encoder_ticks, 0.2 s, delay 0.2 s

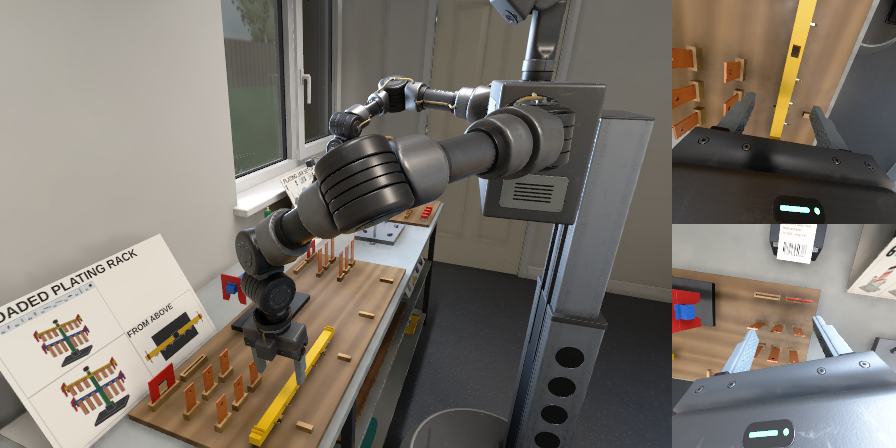R joints 98 23 -116 92 -57 -9 142, 617 -179 227, 30 6 -95, 28 -96 2, 76. L joints 87 56 -124 87 -49 7 28, 481 453 104, 0 -14 -99, -100 7 -1, 76. Torso joints 851. Base. Camera 195 1021 654, 28 -89 -36, -95 -30 1
3159,2314,723,3099,1405,1948,3663,76,3034,2684,639,3040,1488,2127,2364,76,851,0,0,2048

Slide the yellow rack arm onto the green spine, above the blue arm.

3159,2314,723,3100,1404,1949,3663,76,3028,2683,638,3038,1492,2125,2363,76,851,0,0,2048
